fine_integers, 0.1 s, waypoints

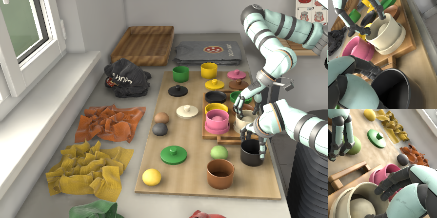R 446 59 93, 0 0 -100, 98 22 0, 32, tips 13 16 104, 20 61 106, 5 61 106. L 442 205 59, 0 1 -100, -46 89 1, 74, tips 13 4 105, 20 -83 106, 5 -83 105. Base. Camera 603 987 690, 12 -84 -53, -99 -11 -5
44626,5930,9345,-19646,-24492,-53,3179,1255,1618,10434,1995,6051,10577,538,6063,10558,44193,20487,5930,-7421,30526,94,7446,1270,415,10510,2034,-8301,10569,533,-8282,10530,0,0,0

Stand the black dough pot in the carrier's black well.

44644,6011,9571,-19649,-24489,-40,1901,1259,2316,10432,1992,5343,10522,537,5336,10504,44211,20460,5876,-7435,30532,49,5946,1189,-293,10613,1969,-7897,10666,535,-8100,10545,-6,18,1
